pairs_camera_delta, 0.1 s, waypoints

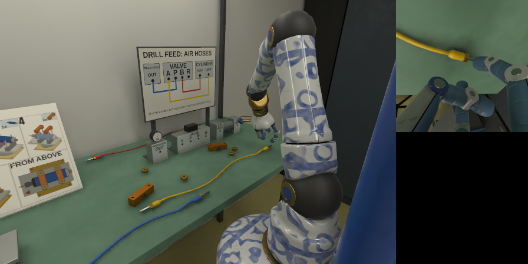R 298 36 931, 32 76 57, 72 -58 38, 36, tips 0 29 102, 21 12 147, -21 13 146. Base. Camera 1277, -1 -93 -36

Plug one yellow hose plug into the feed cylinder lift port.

position x=-2 y=+33 z=+11 rotation rx=+0.0 ry=-1.4 rz=-0.6 grip=-1 thumb thumb_x=+0 thumb_y=+0 thumb_z=+1 index index_x=+0 index_y=+0 index_z=+0 middle middle_x=+0 middle_y=-1 middle_z=+1 | base forward=+0 left=+0 turn_left=-0.1
